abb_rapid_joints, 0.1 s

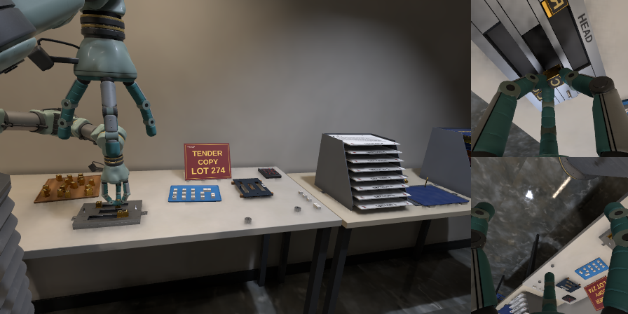R joints 120 35 -82 101 -114 140 108, 421 -166 411, 0 0 -100, 0 100 0, 142, tips 0 -82 147, 71 41 147, -71 41 147. L joints 71 57 -81 116 -143 113 102, 432 310 64, 2 9 -100, 17 98 9, 11, tips 0 23 149, 6 -6 146, -6 -6 146. Torso joints 410. Base. Camera 415 -653 519, 42 86 -29, 90 -43 6
T_ROB_R: MoveAbsJ [119.9,35.5,-82.1,100.7,-113.9,139.9,108.1], vmax, fine, tool0;
T_ROB_R: g_MoveTo 142.1;
T_ROB_R: Set_thumb [0.0,-81.8,146.7];
T_ROB_R: Set_index [70.7,40.8,146.7];
T_ROB_R: Set_middle [-70.7,40.8,146.7];
T_ROB_L: MoveAbsJ [70.8,57.2,-80.5,116.1,-143.0,112.9,101.5], vmax, fine, tool0;
T_ROB_L: g_MoveTo 10.6;
T_ROB_L: Set_thumb [0.0,22.6,148.7];
T_ROB_L: Set_index [6.2,-6.1,145.6];
T_ROB_L: Set_middle [-6.1,-6.1,145.6];
Set_torso [409.7];
Set_base [0.0,0.0,0.0];

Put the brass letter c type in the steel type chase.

T_ROB_L: MoveAbsJ [68.5,56.9,-80.7,115.1,-144.1,110.7,102.3], vmax, fine, tool0;
T_ROB_L: g_MoveTo 0.0;
T_ROB_L: Set_thumb [0.0,-3.6,135.3];
T_ROB_L: Set_index [-4.9,11.2,134.8];
T_ROB_L: Set_middle [5.0,11.3,134.7];
